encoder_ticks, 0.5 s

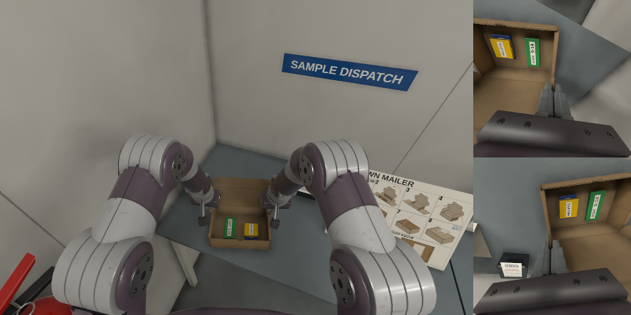R joints -12 29 33 93 -5 8 13, 502 -100 166, 30 5 -95, -6 100 3, 6. L joints -9 27 36 91 -4 8 6, 503 123 166, 30 -4 -95, 11 99 0, 6. Torso joints 782. Base. Camera 26 4 882, 72 3 -70, 4 -100 0
1915,2376,2422,3101,1997,2141,2192,6,1948,2354,2458,3088,2002,2138,2122,6,782,0,0,2048

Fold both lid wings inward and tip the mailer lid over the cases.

1884,2342,2510,3190,2165,1864,2137,0,1923,2305,2566,3170,2151,1856,2084,1,782,0,0,2048
